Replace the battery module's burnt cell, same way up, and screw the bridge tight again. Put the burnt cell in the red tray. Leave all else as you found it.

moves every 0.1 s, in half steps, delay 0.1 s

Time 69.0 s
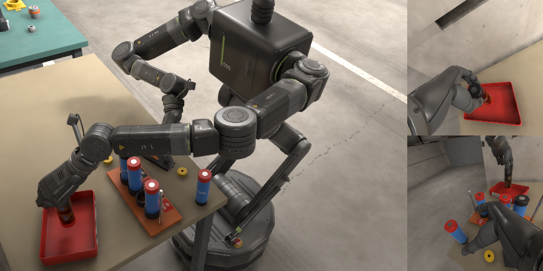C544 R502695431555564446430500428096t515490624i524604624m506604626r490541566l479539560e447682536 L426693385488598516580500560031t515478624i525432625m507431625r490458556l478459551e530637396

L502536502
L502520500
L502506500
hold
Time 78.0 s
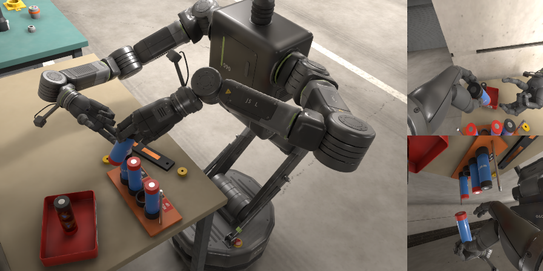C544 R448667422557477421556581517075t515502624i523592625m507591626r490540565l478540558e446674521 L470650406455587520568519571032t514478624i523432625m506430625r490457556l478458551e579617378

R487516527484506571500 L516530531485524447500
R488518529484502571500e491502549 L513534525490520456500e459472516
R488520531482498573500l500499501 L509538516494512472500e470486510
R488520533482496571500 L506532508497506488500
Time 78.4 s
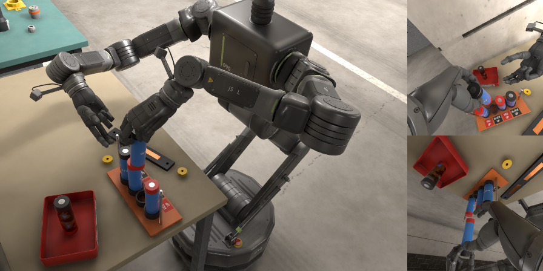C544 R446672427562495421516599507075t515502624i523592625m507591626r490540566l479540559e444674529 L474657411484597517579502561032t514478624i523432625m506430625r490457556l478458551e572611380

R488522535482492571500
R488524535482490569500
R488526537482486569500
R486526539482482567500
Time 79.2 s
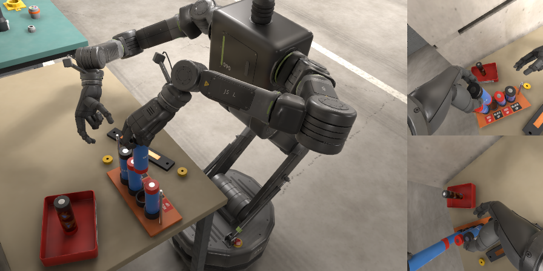C544 R439685442562539432428562470075t515502624i523592625m507591626r490540566l479539560e445677556 L474661411487598517580500560032t514478624i523432625m506430625r490457556l478458551e571612381

R488530539481466561500
R486530539483462561500
R486530541485460559500
R488530539485460555500
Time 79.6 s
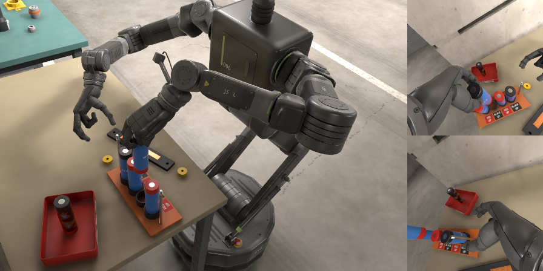C544 R436692451558557442420524444075t515502624i523592625m507591626r490540566l479539560e448678567 L474660411487598517580500560032t514478624i523432625m506430625r490457556l478458551e571612381

R490528537487460549500
R493520526490468537500
R497510512
R500502504
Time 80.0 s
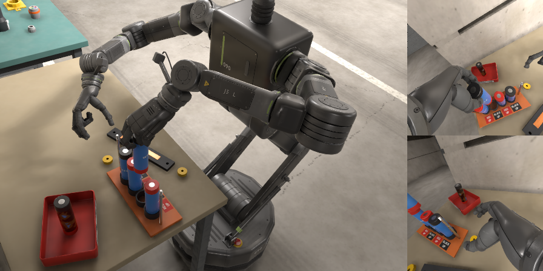C544 R434697456553567449430500428075t515502624i523592625m507591626r490540566l479539560e450678572 L474660411487598517580500560032t514478624i523432625m506430625r490457556l478458551e571612381

hold
hold
Lt504473492i499512497m500512496
hold
R504496498 L504494500
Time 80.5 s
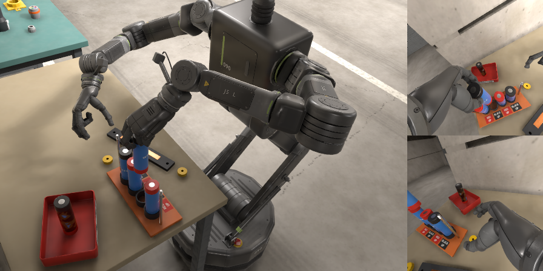C544 R434698456553567449431500428075t515502624i523592625m507591626r490540566l479539560e450678572 L474661411488598517580500560032t515478624i524432625m506430625r490457556l478458551e571612381

L504494498
R504498500500498502500
L504496500
R502498500500500500500
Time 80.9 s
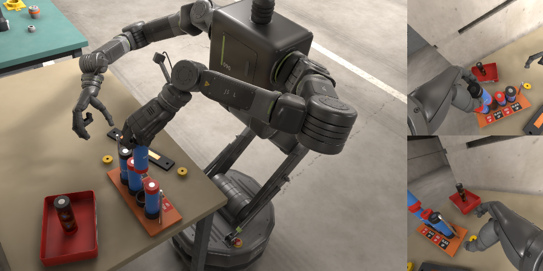C544 R434698456553568449431500427075t515502624i523592625m507591626r490540566l479539560e450678572 L474660411487598517580500560032t516477624i524431625m506430625r490457556l478458551e571612380

hold
L502508502498500498500
L502528506496500496500
L502550506496500496500t502474492m500513495
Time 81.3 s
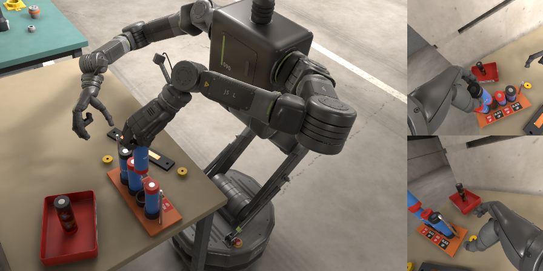C544 R434698456553567449431500428075t515502624i523592625m507591626r490540566l479539560e450678572 L474663411489598516580500560032t516477624i524431625m506430625r490457556l478458551e570612380

L502568504
L502578502
L504580502500500500500e486536495
Re496494502 L504578500e488532495
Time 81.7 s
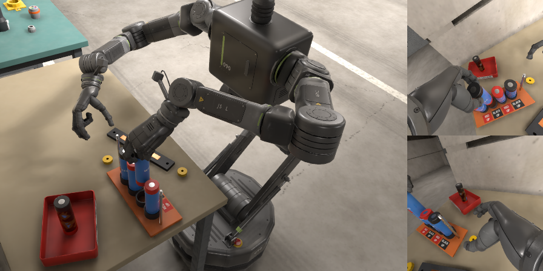C544 R434698456553567449431500428075t515502624i523592625m507591626r490540566l479539560e450678572 L474679412490598515580499560032t516477624i524431625m506430625r490457556l478458551e567619379

L504572502e486530497
R502496502 L502558502e490532497
L502540500e492522498
L502528498e496516498
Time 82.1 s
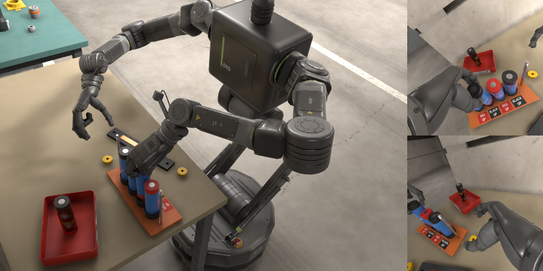C544 R434697456553567449431500428075t515502624i523592625m507591626r490540566l479539560e450677572 L474692412490598515580499560032t516477624i524431625m506430625r490457556l478458551e565625378

L502524500
L504524502
L502520500
L502516500
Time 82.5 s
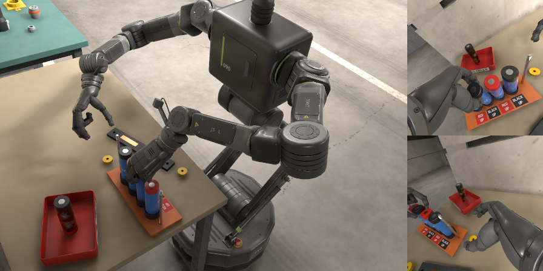C544 R434697456553567449431500428075t515502624i523592625m507591626r490540566l479539560e450677572 L474697412490598515580499560032t516477624i524431625m506430625r490457556l478458551e564629378

hold
hold
hold
R513514521511496515500t500499500i500501500m500501499 Lt500487497i499507498m500507498
R526530545522492531500 L502500500t500500499i500501500m500501500
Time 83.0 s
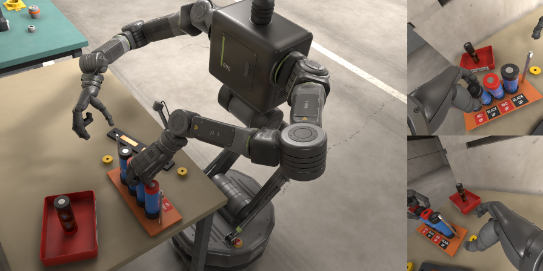C544 R434698456553568449431500428075t515502624i523592625m507591626r490540566l479539560e450676573 L474698412490598515580500560032t516477624i524431625m506430625r490457556l478458551e564629378

R538546566534486544500m500501500 Lt500501500i500499500m500499500
R542556576541484550500 L504498502t500501500i500498500m500498500
R542562576541482552500 Lt500501500i500498500m500498500
R540566568539482546500 L502492500t500502500i500497500m500498500
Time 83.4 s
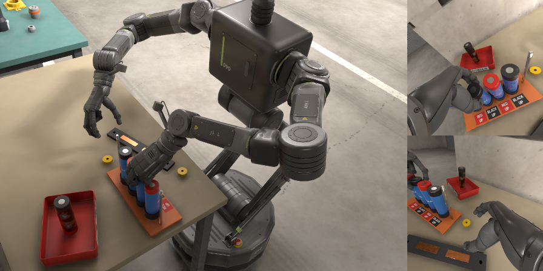C544 R441709471531591473439498421077t515501624i523593625m507593625r490540566l479539560e452671582 L474698412490598515580500560037t515480624i524429625m506427625r490457556l478458551e564629378

R527564547528488531500 L502470500t500507500i500491500m500492500r500502504l500502503
R515556523515494515500 L502444506500500498500t500512500i500486500m500485499r500501504l500501503
R506534508 L502432532505500484500t500515501i500484500m500483500r500502507l501502506
R502512502 L501438564508498466500t500512501i500488500l501500503e440440533
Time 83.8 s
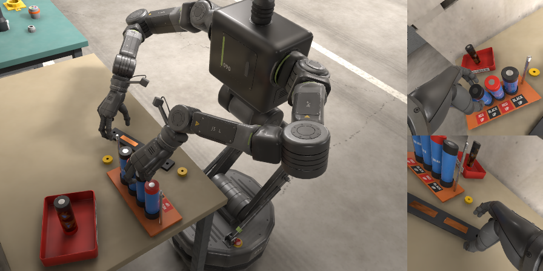C544 R445722479515598490445500416077t515501624i523593625m507593625r490540566l479539560e453673584 L475691413491598515580498560058t515489624i524417625m506415625r490458559l478459553e563624379

L501452592512498455500t500507500r500500503l500500503e415436549
L506468606510496455500r500500502l500500502e405454557
L518500605502494472500r500500502e421474550
L529530597492492496500
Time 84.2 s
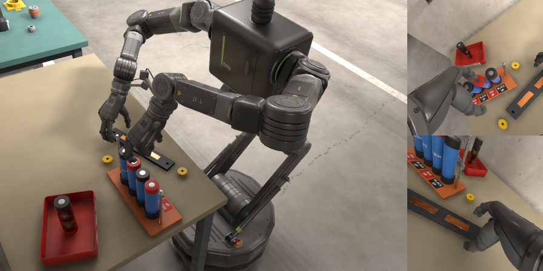C544 R444723480515598490445500416077t515501624i523593625m507593625r490540566l479539560e454673584 L476683431518596522574472561076t515499624i524408625m506407625r490459564l478460558e546615389

L542560580481490525500r500500502l501500501
L546578564476488543500
L541592556481484547500l500501501
L529598551488478541500l500501501e424606538
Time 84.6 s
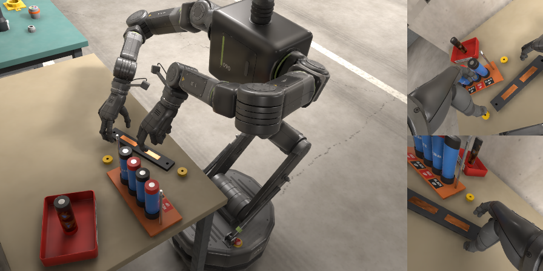C544 R444722480515598490445500416077t515501624i523593625m507593625r490540566l479539560e453673584 L483696446500600509572494569076t515499624i524408625m506407625r490459566l479460559e534619396

L508596542501470522500e445642525
L494594528510468505500e471642518
L493578512510476499500
L498562506506488498500e498570508
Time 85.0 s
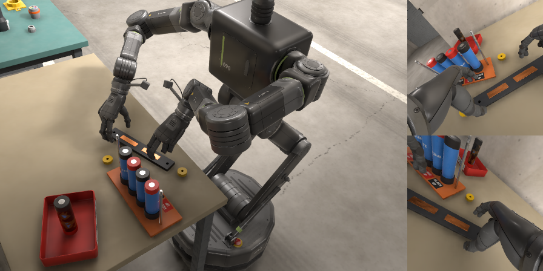C544 R444722480515598490445500416077t515501624i523593625m507593625r490540566l479539560e454673584 L484714454485599508559503580076t515499624i524408625m506407625r490460566l478461560e527640400

L500534502e502538504
L502512500502498500500e502516502
Le502502500
hold
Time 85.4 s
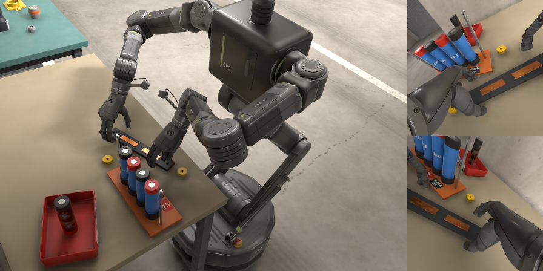C544 R444722480515598490445500416077t515501624i523593625m507593625r490540566l479539560e454673584 L483722454486599510555500584076t515499624i524408625m506407625r490460566l478461560e527650401

hold
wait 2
R502498498 L500500498
hold
hold
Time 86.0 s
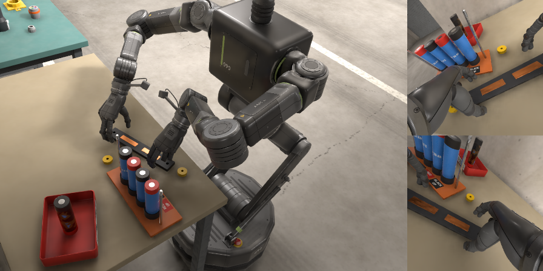C544 R444722480515598490445500416077t515501624i523593625m507593625r490540566l479539560e454673584 L483723454486599510555500584076t515499624i524408625m506407625r490460566l478461560e527650401

hold
R502506500t500504500i500496500m500497500 L502508500t500496500i500503500m500503500
R504516502500502500500t500509500i500490500m500492500 L502516500500502500500t500491500i500509500m500508500
R504522502t500513500i500487500m500488500 L502522502t500487500i500512500m500512500
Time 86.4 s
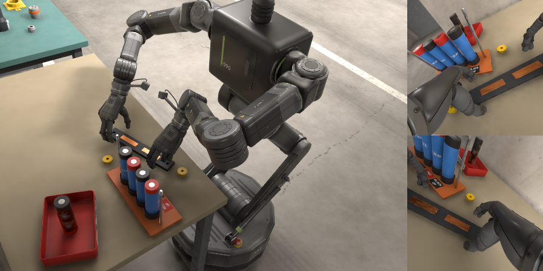C544 R445724480515598490445500417068t515505624i523588625m507589625r490540566l479539560e454673584 L483724454486599510555500584069t515495624i524412625m506411625r490460566l478461560e527651401

R504520502t500512500i500487500m500488500 L504518502t500488500i500512500m501512500e504526502
R504512500t500511500i500488500m500488500 L504512500t500489500i500512500m501512500
Rt500510500i500488500m500488500 Lt500490500i500512500m500512500
Rt500501500i500497500m500492500 Lt500491500i500505500m500511500
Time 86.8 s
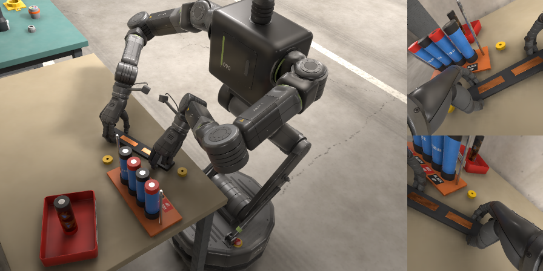C544 R445727480515598490444500417042t515517624i523574625m507575625r490540566l479539560e455674584 L483727454486599510555500583043t515482624i524426626m507424625r490460566l478461560e528654401

Rt500505499m500500499r500500499l500501499 Lt500498499i499502499m500499499r500500499
Rt501515497i499496499m499498498r500500497l501500497 Lt501488497i499505498m499502498r500500497l501499498
R502494500t501522495i499492498m499495497l501500497 L502496500t502480496i499509498m499506498
R502468496500502500500t501519496i499491498r500500497l501500497 L502470496500502500500t502480496i499510498m499508498r500500497l501500497e509496489
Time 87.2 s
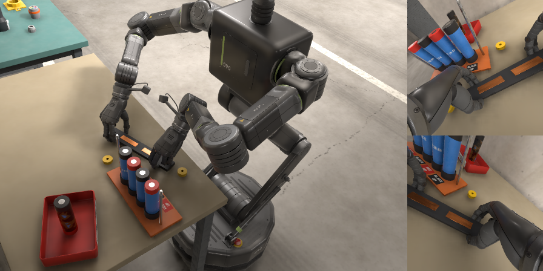C544 R445727480515598490444500417040t515520624i523574625m506574625r490540564l479539557e455675584 L483727455486599510555500583040t515481624i524426625m506426625r490459564l479460558e528654401

R503440488t502520496i499487498m500489498r500500497l500500497 L501442486t502479496i498513498m500510498r500500497l500500498e515478479
R507420474500506502500r500500497 L502420466500506502500m500511497r500500497l500500498e528452464
R512412457502510500500r500500497l500500498 L503412446500508502500r500500497l500500498e545430447
R513406447500512500500t502521495i499488497m500491497r500500497l500501498 L502408434500510500500r500500497l501499498
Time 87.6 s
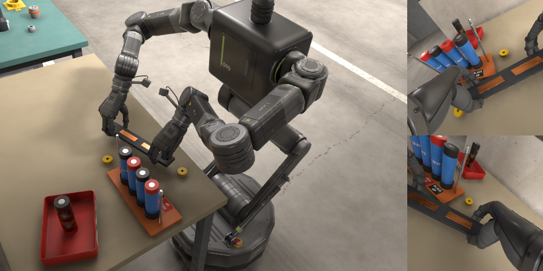C544 R446713475514598490441500419039t515519624i523572626m506573625r491540560l479539554e451674579 L483713448486598510558500581039t515481624i523427626m506427625r490460561l479460555e534646394

R513410447500510500500 L504410432500512500500
R515412449500510500500 L502412434500512500500i499512497m500509497r500499497l500499498
R515410447500512500500t502522495r499501499l500501498 L502412434500512500500e578438458
R515414443500512500500 L502416430500512500500e582444463
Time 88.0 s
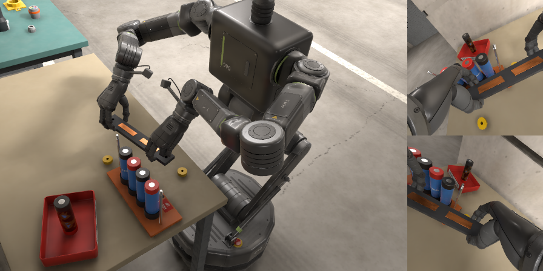C544 R448696464513598488435500424039t515519624i523572625m507573625r490540558l479540552e445674562 L483696435487599511565500576039t515481624i524428625m507427625r490459558l478459553e549633384

R517420437500514500500e472480395 L504420422500512500500t501478495r500499499l500499498e592452467
R520432429500514500500r500501499l500501499 L503430412500514500500e598468469
R522444423500516502500 L503444404500516502500e599482475
R526466416502518502500 L502468396500518500500m499509498r500499499e593498479
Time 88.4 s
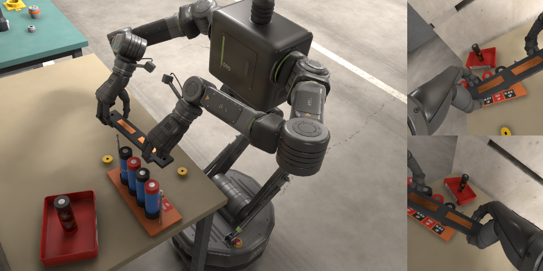C544 R452682450512598487428500431039t515519624i523572625m507573625r490541557l478542551e441670540 L484682417488598513572500569039t515481624i524428625m507427625r490458557l478458551e568626378

R523484413500518500500r500502499 L502486392500518500500e583506485
R520502427500516500500 L503502410498516500500
R515508447498512500500 L502508434498512502500
R509510475 L502510468
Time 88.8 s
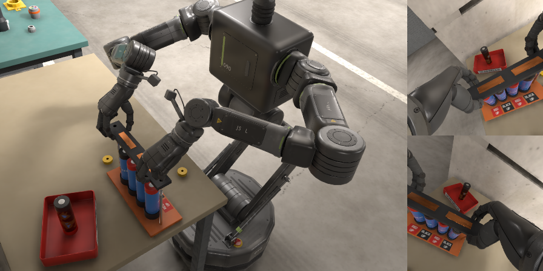C544 R456681435511599487420501439039t515519624i523572625m507573625r490543556l478542551e444669522 L484682398489598514579500561039t515481624i524427625m506427625r490457556l478458551e581628375

hold
hold
R498498504
R500498502
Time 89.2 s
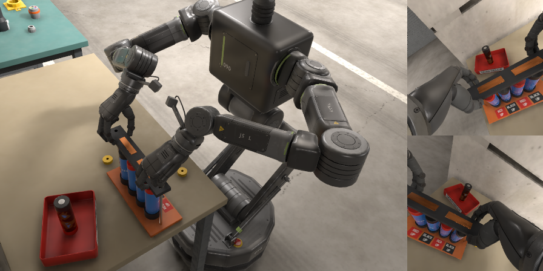C544 R456682434511598486420500440039t515519624i523572625m507573625r490543556l478542551e444670521 L484682397489598514580500560039t515481624i524427625m506427625r490457556l478458551e582628375

hold
R502500506 L502498504500502500500
R502502508 L502500508
R502504508 L502502508
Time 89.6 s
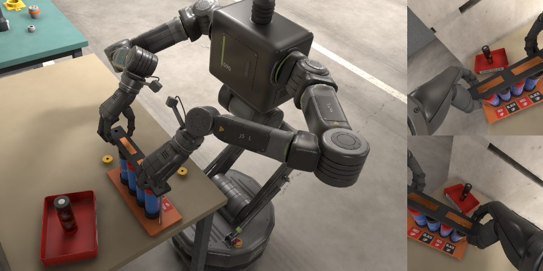C544 R456682434511598486420500440039t515519624i523572625m507573625r490543556l478542551e444670522 L484682397489598514580500560039t515481624i524427625m506427625r490457556l478458551e582629375

R500506506 L500504504
R500510502 L500508502
R500512502 L500512502
R500514502 L502514502
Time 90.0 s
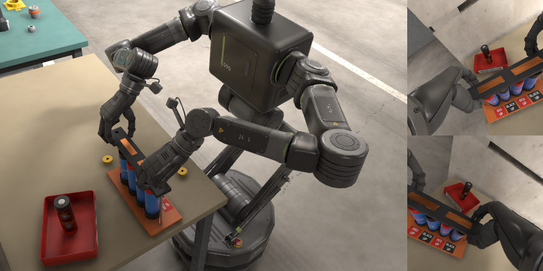C544 R457685434511598486420500440039t515519624i523572625m507573625r490543556l478542551e445671523 L484685398489598514580500560039t515481624i524427625m506427625r490457556l478458551e582630375

R500512504 L502512502
hold
hold
L500496502
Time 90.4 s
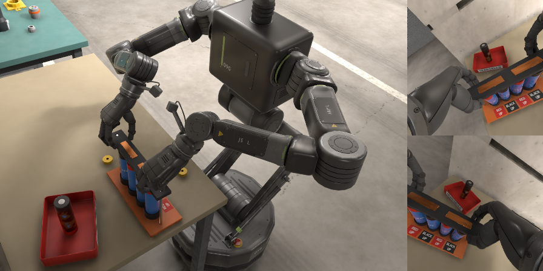C544 R457687434511598486420500440039t516519624i523572625m507573625r490543556l478542551e445673523 L484687398489598514580500560039t515481624i524427625m506427625r490457556l478458551e582631375

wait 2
R500498502
R502498502500502500500
R502500502 L502500502
R502502502 L502502502
R500506502 L500504502
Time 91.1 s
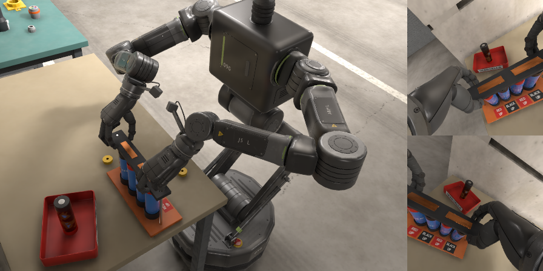C544 R457687434511598486420500441039t515519624i523572625m507573625r490543556l478542551e445673523 L484687398489598514580500560039t515481624i524427625m506427625r490457556l478458551e582631375

R500506504 L500504502
R500506504 L500506504
R500508502 L502508504
R500508502 L502508502
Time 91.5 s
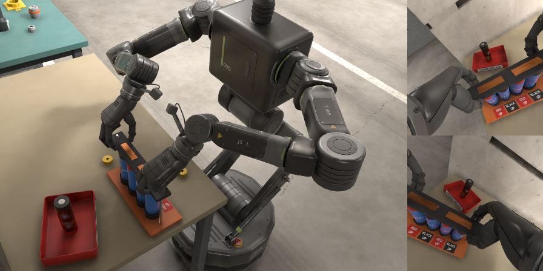C544 R457689434511598486420500441039t515519624i523572625m507573625r490543556l478542551e445674524 L484689398489598514580500560039t515481624i524427625m506427625r490457556l478458551e582632375

R500508502 L500508502
L500504502
hold
hold
